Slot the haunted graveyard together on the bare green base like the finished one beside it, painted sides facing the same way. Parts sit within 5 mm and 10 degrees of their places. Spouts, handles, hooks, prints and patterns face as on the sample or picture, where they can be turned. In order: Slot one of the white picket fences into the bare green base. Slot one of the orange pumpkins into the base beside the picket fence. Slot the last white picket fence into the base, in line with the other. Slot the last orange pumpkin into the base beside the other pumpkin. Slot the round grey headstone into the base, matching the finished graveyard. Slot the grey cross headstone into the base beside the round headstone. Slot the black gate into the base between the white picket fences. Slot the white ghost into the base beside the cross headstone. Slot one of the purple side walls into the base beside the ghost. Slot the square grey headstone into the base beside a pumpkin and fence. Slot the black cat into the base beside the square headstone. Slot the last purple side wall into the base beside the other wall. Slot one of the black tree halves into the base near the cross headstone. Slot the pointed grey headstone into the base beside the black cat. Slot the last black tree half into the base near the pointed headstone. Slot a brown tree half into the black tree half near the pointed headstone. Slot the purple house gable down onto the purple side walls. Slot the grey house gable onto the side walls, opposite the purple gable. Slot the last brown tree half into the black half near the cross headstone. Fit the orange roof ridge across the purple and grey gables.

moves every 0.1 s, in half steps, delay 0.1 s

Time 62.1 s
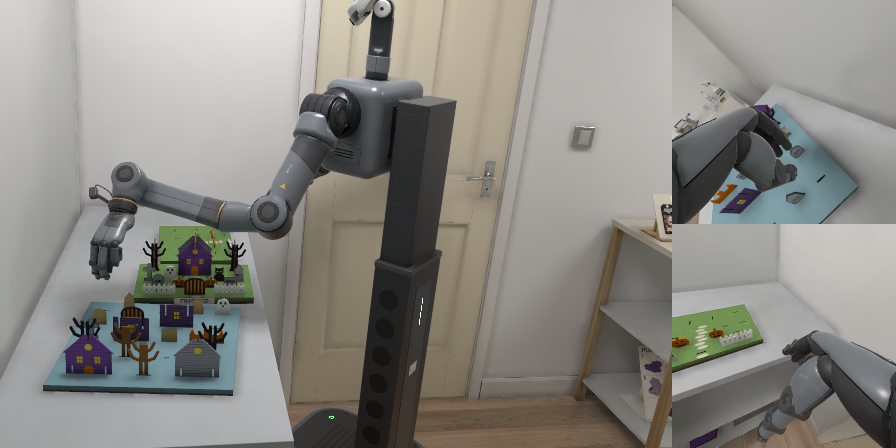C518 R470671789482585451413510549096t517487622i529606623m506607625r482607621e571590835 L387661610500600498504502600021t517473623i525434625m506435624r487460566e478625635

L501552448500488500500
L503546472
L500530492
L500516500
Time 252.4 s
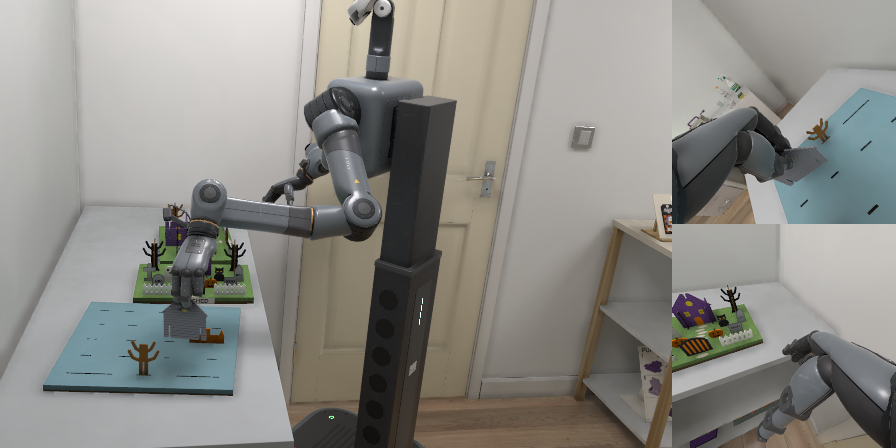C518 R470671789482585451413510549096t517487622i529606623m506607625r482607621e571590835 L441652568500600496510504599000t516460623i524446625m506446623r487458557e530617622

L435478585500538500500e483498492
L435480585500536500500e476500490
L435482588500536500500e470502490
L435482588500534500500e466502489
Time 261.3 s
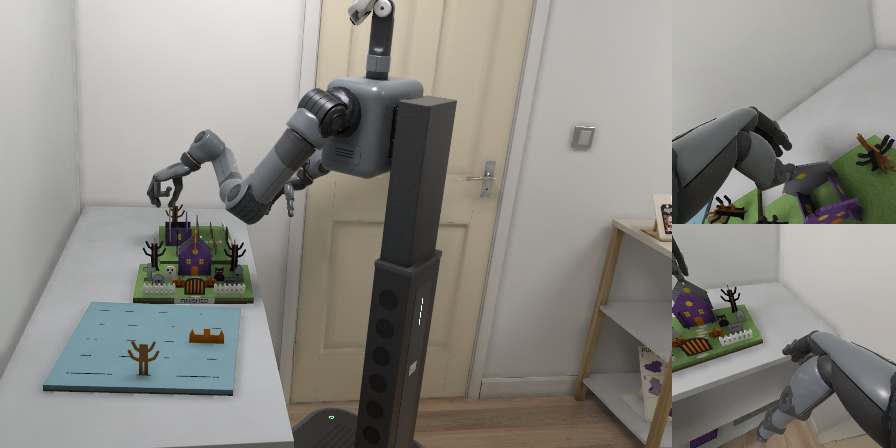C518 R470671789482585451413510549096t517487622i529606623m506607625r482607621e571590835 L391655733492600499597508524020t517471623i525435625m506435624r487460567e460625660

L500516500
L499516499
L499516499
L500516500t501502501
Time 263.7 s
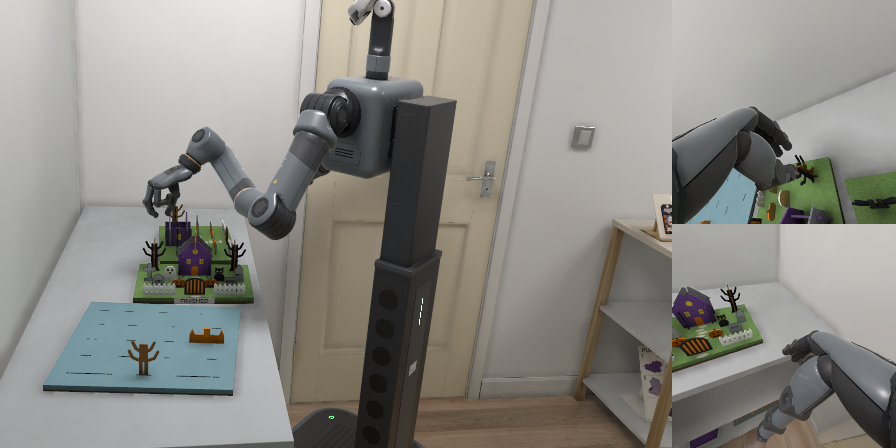C518 R470671789482585451413510549096t517487622i529606623m506607625r482607621e571590835 L401646682494600497582506557021t517472623i525435625m506435624r487460567e479624633

L518504394499474499500e555490462
L520504395499476499500e555488465
L520504395499476499500
L521504394499474499500
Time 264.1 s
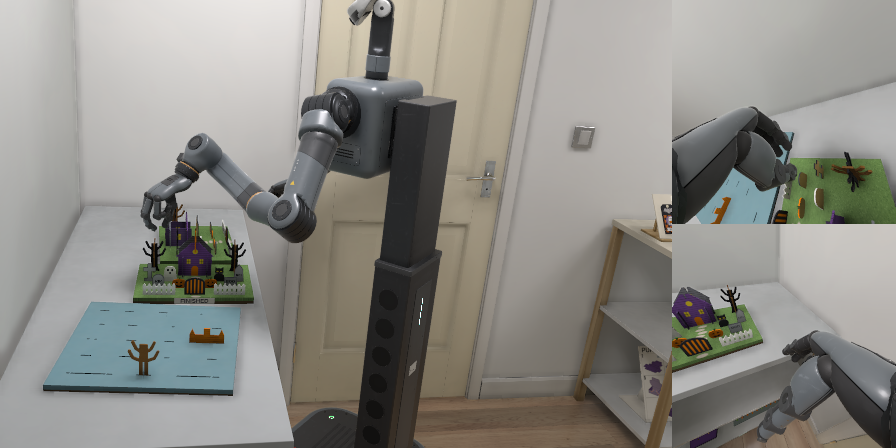C518 R470671789482585451413510549096t517487622i529606623m506607625r482607621e571590835 L405646659496600497570506572021t517472623i525435625m506435624r487460567e491622624

L520504392499474499500
L518506394499476499500
L518506394500476500500e544486484
L520504395500474500500e540486486
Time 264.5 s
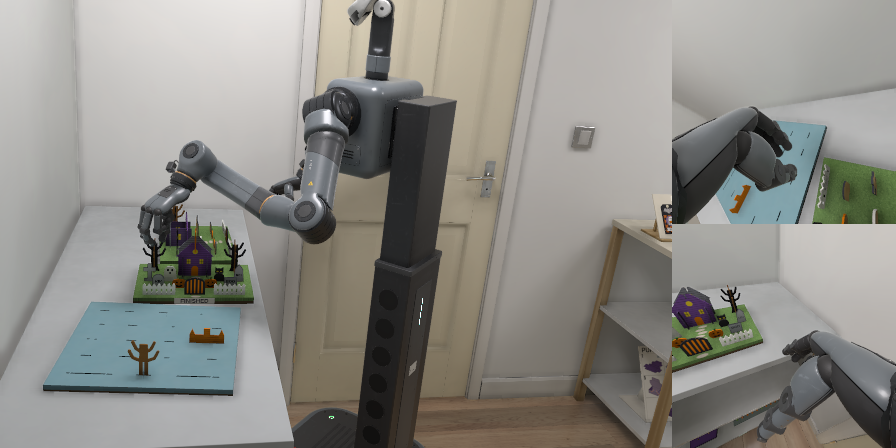C518 R470671789482585451413510549096t517487622i529606623m506607625r482607621e571590835 L409647636497600496555505583021t517472623i525435625m506435624r487460567e503620620

L520504395499474499500e534488489
L520506395499474499500e530490493
L518506394500476500500e525492494
L520506392500476500500e520492494
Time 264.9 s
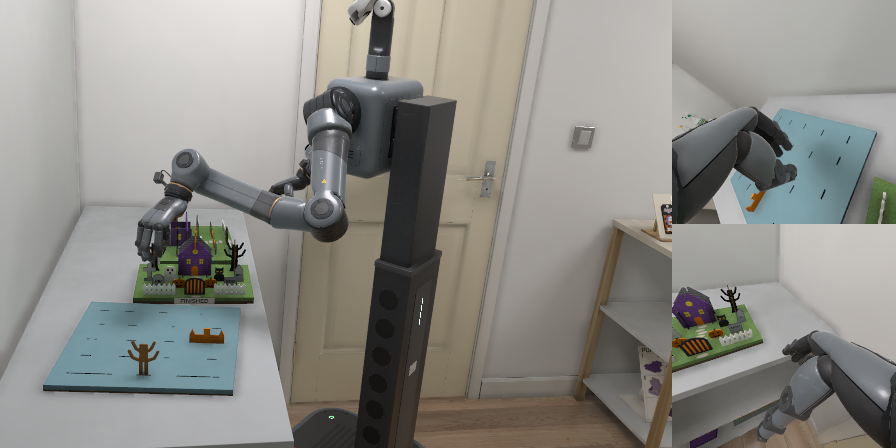C518 R470671789482585451413510549096t517487622i529606623m506607625r482607621e571590835 L414648613499600496538504593021t517472623i525435625m506435624r487460567e511617618

L520506395500476500500e513492493
L520506395500474500500e506492494
L518506394500474500500e499492493
L518508394499476499500
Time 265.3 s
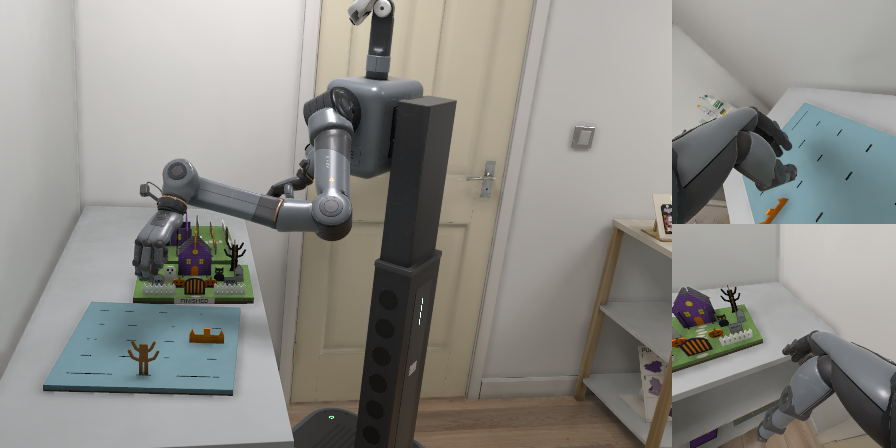C518 R470671789482585451413510549096t517487622i529606623m506607625r482607621e571590835 L418650589500600497520503598021t517472623i525435625m506435624r487460567e514616616

L520508395499476499500
L520510395500474500500
L518516397500476500500
L517526401499480501500e479488487
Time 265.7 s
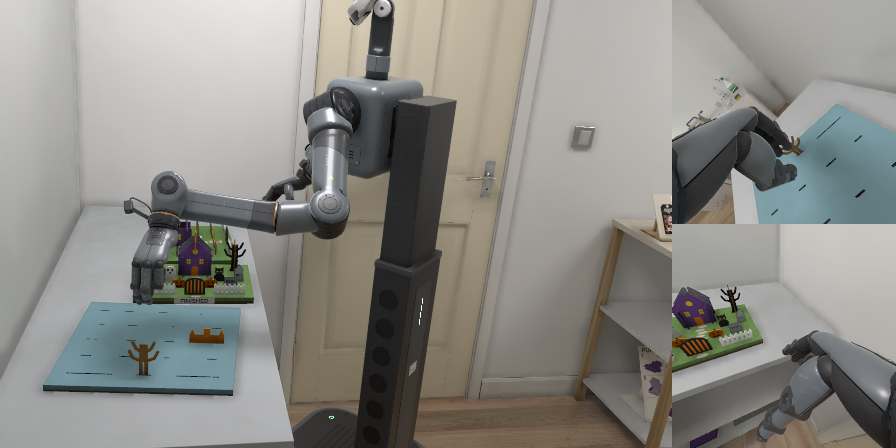C518 R470671789482585451413510549096t517487622i529606623m506607625r482607621e571590835 L423652566501600497501503600021t517472623i525435625m506435624r487460567e511614615

L514538418499486501500
L511546441499492499500
L504540467
L500530489499500501500
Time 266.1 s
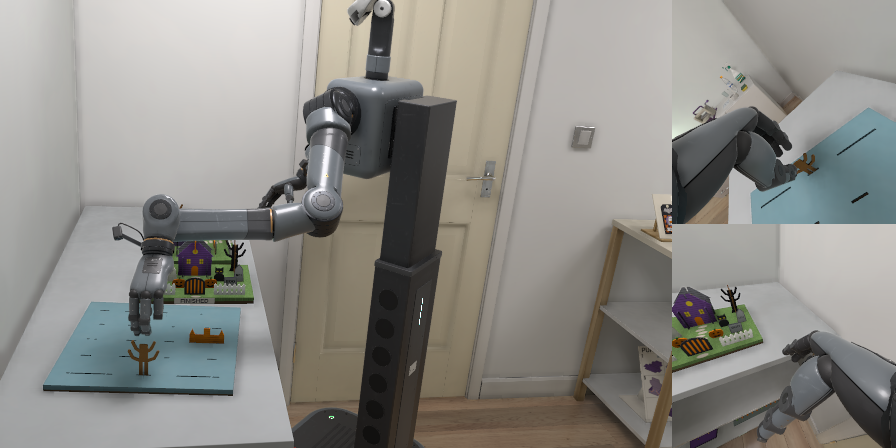C518 R470671789482585451413510549096t517487622i529606623m506607625r482607621e571590835 L426661550502600498492502600021t517472623i525435625m506435624r487460567e507613613

L500516500
hold
hold
hold
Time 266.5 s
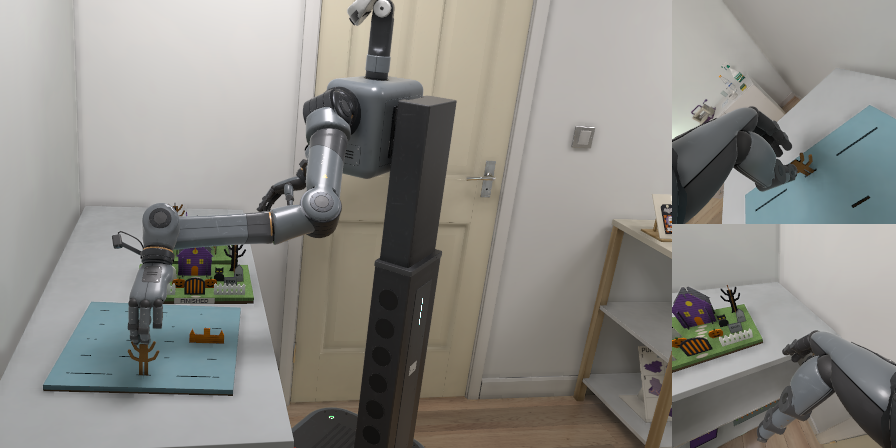C518 R470671789482585451413510549096t517487622i529606623m506607625r482607621e571590835 L426663550501600497492503600021t517472623i525435625m506435624r487460567e507613614

L500512500t500498500i500505499m500502500
L500524500499500499500t500496500i499507499m500505500
L500532500
L500532500t500496500i500504500m500505500
